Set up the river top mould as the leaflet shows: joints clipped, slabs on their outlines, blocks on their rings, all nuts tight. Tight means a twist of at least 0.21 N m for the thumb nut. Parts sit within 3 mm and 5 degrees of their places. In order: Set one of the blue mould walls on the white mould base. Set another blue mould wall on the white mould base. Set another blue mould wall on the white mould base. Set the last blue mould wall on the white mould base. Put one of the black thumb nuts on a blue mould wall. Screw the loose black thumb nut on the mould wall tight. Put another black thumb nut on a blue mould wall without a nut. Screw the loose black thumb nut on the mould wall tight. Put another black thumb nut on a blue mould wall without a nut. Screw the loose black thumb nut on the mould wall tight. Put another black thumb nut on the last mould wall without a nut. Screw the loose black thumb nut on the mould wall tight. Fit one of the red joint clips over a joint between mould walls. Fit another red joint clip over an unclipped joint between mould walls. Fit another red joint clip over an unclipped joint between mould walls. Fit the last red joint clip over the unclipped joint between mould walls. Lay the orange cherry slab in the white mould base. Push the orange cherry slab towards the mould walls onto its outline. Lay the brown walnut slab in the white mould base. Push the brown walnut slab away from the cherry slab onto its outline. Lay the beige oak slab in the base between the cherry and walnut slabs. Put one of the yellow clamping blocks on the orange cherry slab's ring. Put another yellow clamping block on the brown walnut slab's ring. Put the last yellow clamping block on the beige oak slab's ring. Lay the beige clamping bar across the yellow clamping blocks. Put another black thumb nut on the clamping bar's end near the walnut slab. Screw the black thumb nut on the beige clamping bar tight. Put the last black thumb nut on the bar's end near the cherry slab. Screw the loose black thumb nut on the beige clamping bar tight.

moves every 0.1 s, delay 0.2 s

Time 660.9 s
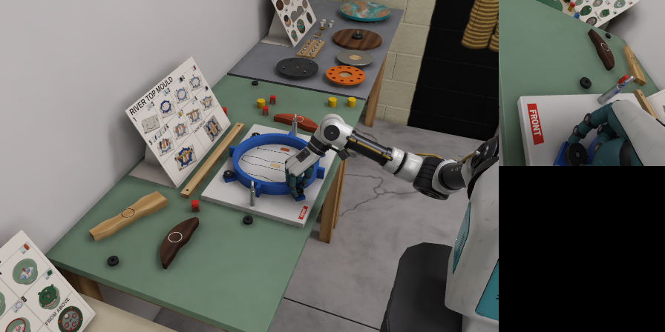C538 R535727515500600500407500462008t506530625i525563626m507545570r490542561l479541556e622692483

Rt511512496i494489496
Rt510513496i496488496
Ri498487496
Rt502499500i498501500
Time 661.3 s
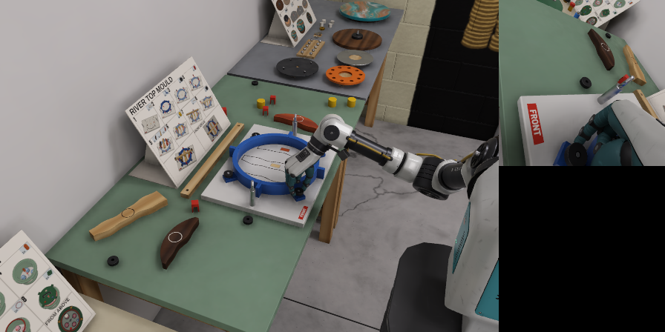C538 R535728515500600500407500462012t513528625i517565626m507545570r490542561l479541556e622692483

Rt501496500i499504500
Rt500496500i501504500
Rt495498500i506502500
Rt488502500i512499500
